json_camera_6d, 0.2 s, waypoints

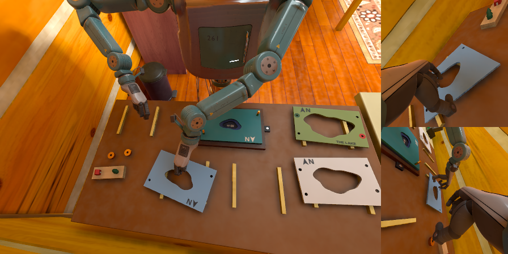R -203 -46 711, -4 80 60, 61 50 -62, 32, tips 16 14 109, 16 80 109, 6 44 74. L -21 143 682, 12 45 88, 38 -85 38, 30, tips 16 -16 107, 16 -78 108, 6 -44 74. Base. Camera 722, -12 -45 -89
{"right": {"position": [-0.203, -0.046, 0.711], "rotation": [0.794, -0.340, 0.504, 0.607, 0.501, -0.617], "gripper": 0.032, "thumb": [0.016, 0.014, 0.109], "index": [0.016, 0.080, 0.109], "middle": [0.006, 0.044, 0.074]}, "left": {"position": [-0.021, 0.143, 0.682], "rotation": [-0.917, -0.287, 0.276, 0.378, -0.845, 0.378], "gripper": 0.030, "thumb": [0.016, -0.016, 0.107], "index": [0.016, -0.078, 0.108], "middle": [0.006, -0.044, 0.074]}, "base": [0.000, 0.000, 0.000]}

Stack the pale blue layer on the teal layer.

{"right": {"position": [-0.203, -0.046, 0.711], "rotation": [0.794, -0.340, 0.504, 0.607, 0.501, -0.617], "gripper": 0.033, "thumb": [0.016, 0.014, 0.109], "index": [0.016, 0.080, 0.109], "middle": [0.006, 0.044, 0.074]}, "left": {"position": [-0.020, 0.145, 0.686], "rotation": [-0.917, -0.288, 0.275, 0.379, -0.845, 0.379], "gripper": 0.030, "thumb": [0.016, -0.015, 0.107], "index": [0.016, -0.078, 0.108], "middle": [0.006, -0.044, 0.073]}, "base": [0.000, 0.000, 0.000]}
